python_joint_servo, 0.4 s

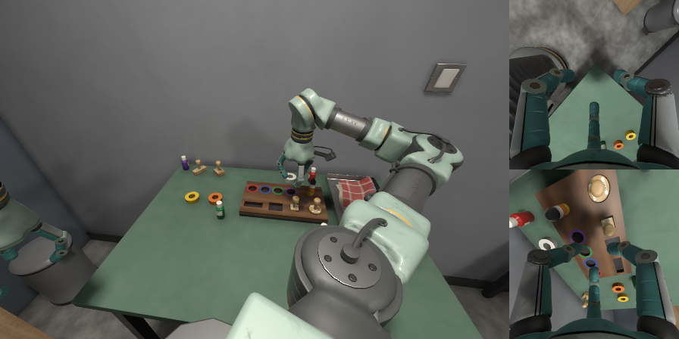R joints 90 112 -76 115 -133 126 76, 212 -600 141, 4 -8 -100, 47 88 -5, 44, tips 0 -30 146, 26 15 146, -26 15 146. L joints 106 1 -93 76 -124 118 39, 533 -41 183, 16 13 -98, 98 6 17, 67, tips 0 41 146, 36 -21 147, -36 -21 146. Torso joints 260. Base. Head -60 34. Camera 68 -80 533, 41 -71 -57, -87 -50 0
right.servo_j([1.578, 1.962, -1.323, 2.014, -2.327, 2.199, 1.327])
right.gripper.move(0.044)
right.move_thumb(0.000, -0.030, 0.146)
right.move_index(0.026, 0.015, 0.146)
right.move_middle(-0.026, 0.015, 0.146)
left.servo_j([1.849, 0.012, -1.630, 1.325, -2.169, 2.055, 0.677])
left.gripper.move(0.067)
left.move_thumb(0.000, 0.041, 0.146)
left.move_index(0.036, -0.021, 0.147)
left.move_middle(-0.036, -0.021, 0.146)
torso.move(0.260)
base.move(0.000, 0.000, 0.000)
head.move(-1.052, 0.601)

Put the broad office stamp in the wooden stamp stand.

right.servo_j([1.498, 1.770, -1.227, 1.678, -2.449, 2.272, 1.438])
right.move_thumb(0.000, -0.029, 0.146)
left.servo_j([1.849, 0.012, -1.630, 1.326, -2.169, 2.055, 0.677])
left.move_thumb(0.000, 0.042, 0.146)
